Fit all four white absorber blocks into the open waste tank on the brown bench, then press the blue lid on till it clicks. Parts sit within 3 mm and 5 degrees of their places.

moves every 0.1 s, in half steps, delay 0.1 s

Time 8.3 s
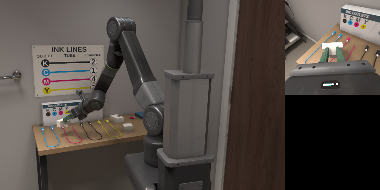C513 R407618611425554538545500589024e483499566

R602478542502516500500
R602480542500516500500
R604482544500516500500
R604486544500516500500
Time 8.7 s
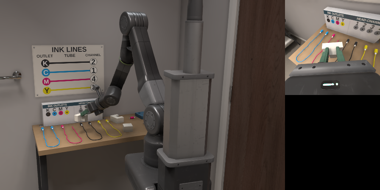C513 R426614619429554545554500584024e493495566

R602488542500516500500
R602488542500516498500
R604490542500516498500
R604492544500516500500
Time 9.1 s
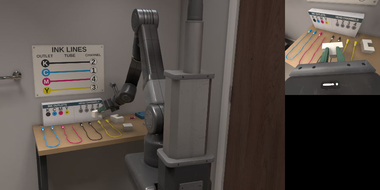C513 R448611628435554553563500578024e505492566

R604492544500516500500
R602492544500516498500
R602494542500518498500
R604498542500518500500
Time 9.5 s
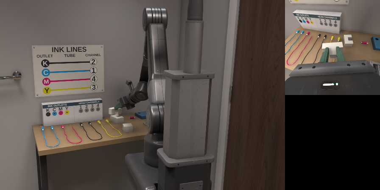C513 R470610637441554560571500570024e515491566

R604498542502516500500
R604500544502516500500
R604500544500516498500
R602502542500516498500
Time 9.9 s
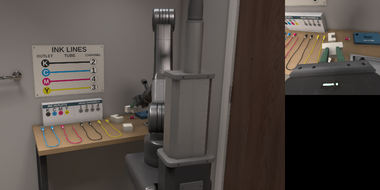C513 R495610648449554567580500560024e527492569

R602504542500516500500
R602508542500518500500
R601512539500518500500
R593516536500516498500
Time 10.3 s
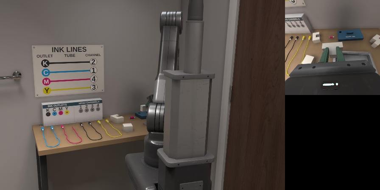C513 R517611657458554573586500550024e536495573

R582520532500512498500
R555522522500508498500
R529522511500506500500
R510516502
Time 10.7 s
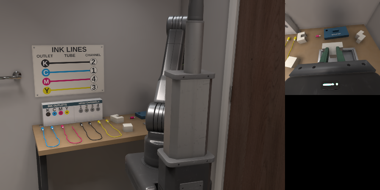C513 R531615663463555575590500544024e541499577

R500510498
hold
hold
hold
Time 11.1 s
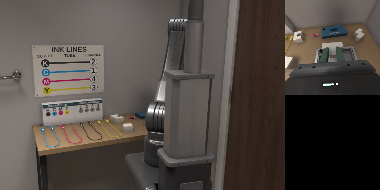C513 R533618663464555576590500543024e543501579

hold
hold
R496498497
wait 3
R494502499
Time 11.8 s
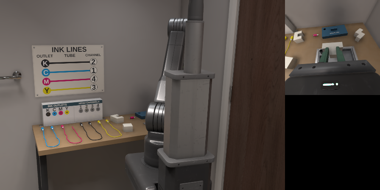C513 R532618663464555576590500543024e543501579

R492508501502498500500
R494520501
R498528500
R498528498
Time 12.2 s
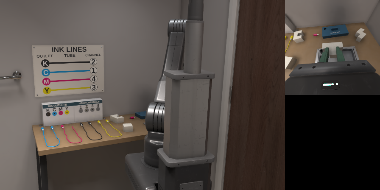C513 R531620664464554576590500543024e543502581

R498522498
R499516496
R498510498
R498512498
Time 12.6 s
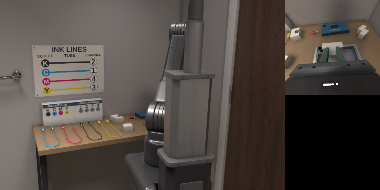C513 R531626664464554576590500543024e545506585

R498518498
R498522498
R498520500
R498514498
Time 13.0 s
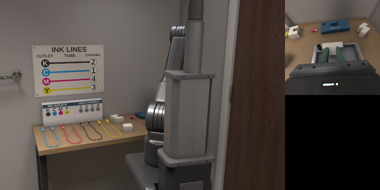C513 R531630664464554576590500543024e547509588

R498510498
hold
R498500498
hold
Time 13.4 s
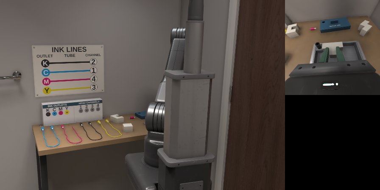C513 R531632664464554576590500543024e547511589

hold
R498498498500500500510
R498498498500500500508
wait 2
R500496498
R500482498
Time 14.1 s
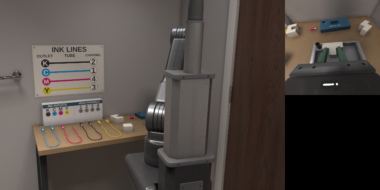C513 R531632664464554576590500543032e547511589

R497464495502500498540
R488442488502500498540
R475430478498502498540
R457430464490504496540
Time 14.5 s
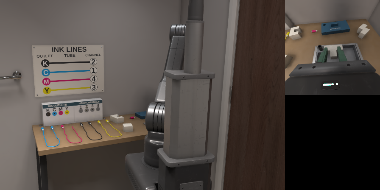C513 R530623662464554576590499543032e543502581

R440440449485504495540
R429458439479508494531
R426472435477510494500
R422486434479512492500
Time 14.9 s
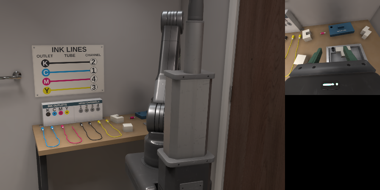C513 R517612652470564570592501539072e527490565

R422496434483514491500
R423504438491516492500
R430510444495514493500
R455516456497512495500e445500487
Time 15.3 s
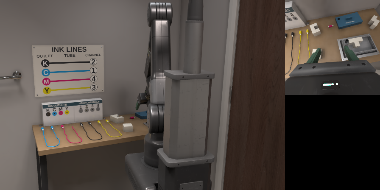C513 R503611640479572566595499531079e517486556

R468512476500506498500e448504497
R469506489504502503500e461506502
R476508488504502503500e475506504
R482508487
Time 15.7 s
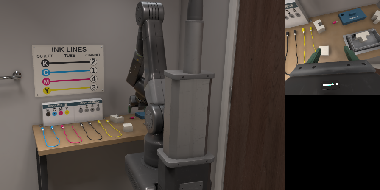C513 R494614634483572567597498526079e507486555

R482510487502504500500
R480510486
R474520485502502502500
R462540483501502504500
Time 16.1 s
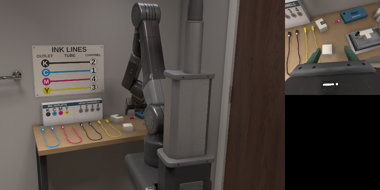C513 R490616631485571569597498524079e504487556

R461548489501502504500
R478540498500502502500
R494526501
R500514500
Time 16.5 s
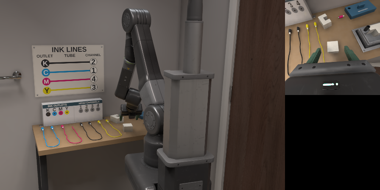C513 R483625630484570569598500522079e493494564

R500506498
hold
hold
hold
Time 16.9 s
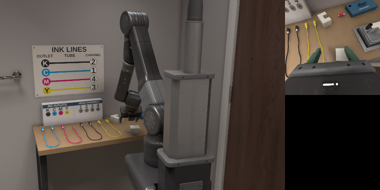C513 R483627630484570569597500522079e492495565

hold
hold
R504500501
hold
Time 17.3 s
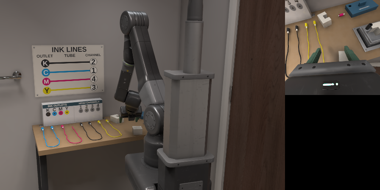C513 R483627630484570569597500522079e492495565

hold
hold
R511502494496502499500
R524506490490504498500
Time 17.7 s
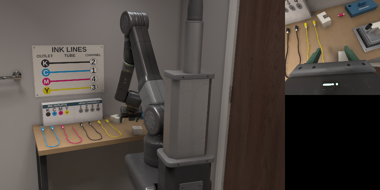C513 R483627630484571569597500522079e492495565

R539512484486504498500
R548518480482504497500
R548524478483506495500
R541528483485506495500
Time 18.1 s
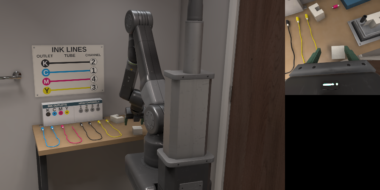C513 R492630627488578561598500519079e497494566

R526526488490502498500
R513520494
R503512494498500500500
hold
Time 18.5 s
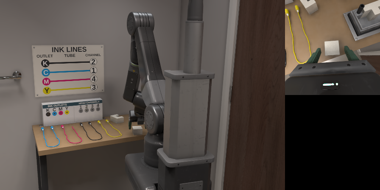C513 R496635625490582557598500517079e498496570

hold
R502498498500500500460
R502498498500500500460
R500498500500500500460
